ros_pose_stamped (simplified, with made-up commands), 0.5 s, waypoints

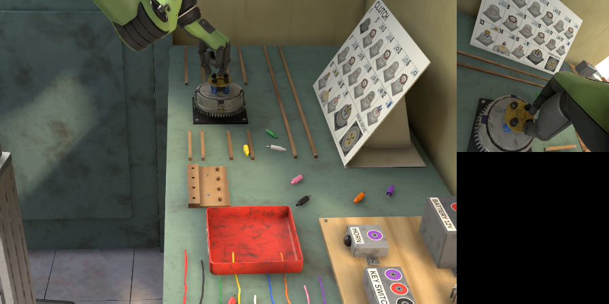R 363 -503 120, -1 -2 -100, -33 -95 2, 6, tips 15 31 124, 15 62 125, 7 44 69, -10 40 65. Base. Camera -1140 -619 814, 85 4 -53, 7 -100 3
pose: {position: {x: 0.3633, y: -0.5027, z: 0.1203}, orientation: {x: 0.986, y: -0.165, z: -0.001, w: 0.012}}
gripper: {position: 0.0064}
thumb: {thumb_x: 0.0151, thumb_y: 0.0315, thumb_z: 0.1244}
index: {index_x: 0.0153, index_y: 0.0621, index_z: 0.1253}
middle: {middle_x: 0.0066, middle_y: 0.0436, middle_z: 0.0691}
ring: {ring_x: -0.0100, ring_y: 0.0400, ring_z: 0.0651}
base: {forward: 0.0000, left: 0.0000, turn_left: 0.000}

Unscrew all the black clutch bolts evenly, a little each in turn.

pose: {position: {x: 0.3532, y: -0.5023, z: 0.1070}, orientation: {x: 0.815, y: -0.559, z: 0.135, w: 0.076}}
gripper: {position: 0.0065}
thumb: {thumb_x: 0.0148, thumb_y: 0.0312, thumb_z: 0.1244}
index: {index_x: 0.0150, index_y: 0.0620, index_z: 0.1252}
middle: {middle_x: 0.0066, middle_y: 0.0435, middle_z: 0.0723}
ring: {ring_x: -0.0100, ring_y: 0.0400, ring_z: 0.0653}
